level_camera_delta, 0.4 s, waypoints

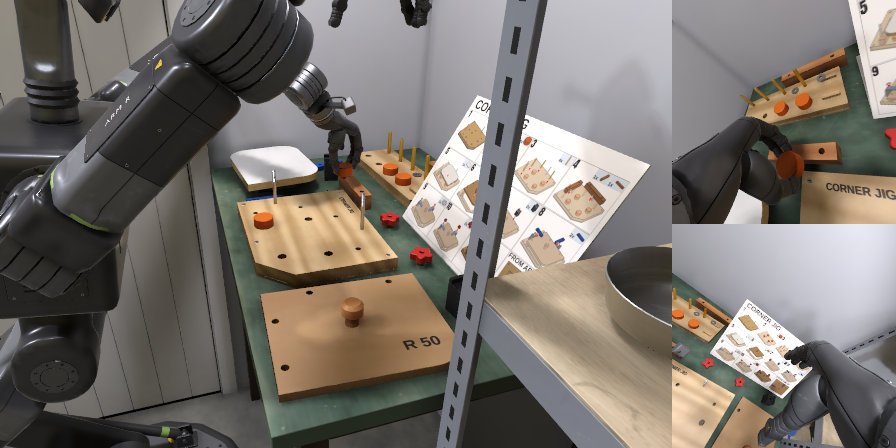R 56 58 735, 0 100 0, 95 0 30, 96, tips 15 -12 123, 21 106 124, 4 106 125, -13 107 122, -28 104 102. L 22 398 1042, 0 100 1, -67 1 -74, 33, tips 15 -21 124, 24 -69 125, 6 -69 125, -10 -42 56, -22 -41 51. Base. Camera 492, 0 47 88, 100 -1 0

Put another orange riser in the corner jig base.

R500500500500500500500 L442497385499523500485t501477494i498512497m500512496r500500500l501500500 B500500500
